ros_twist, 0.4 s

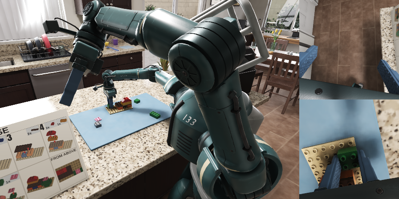R 402 -631 36, 1 0 -100, 38 -93 0, 30. L 432 97 451, 39 49 -78, 28 -87 -41, 110. Base. Camera 300 500 646, -13 -88 -46, -99 14 1

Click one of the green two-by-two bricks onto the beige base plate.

right_twist: {linear: {x: 0.000, y: -0.001, z: 0.010}, angular: {x: -0.01, y: -0.01, z: 0.00}}
right_gripper: {position: 0.040}
left_twist: {linear: {x: 0.000, y: 0.000, z: 0.000}, angular: {x: 0.00, y: 0.00, z: 0.00}}
left_gripper: {position: 0.110}
cmd_vel: {linear: {x: 0.000, y: 0.000}, angular: {z: 0.000}}
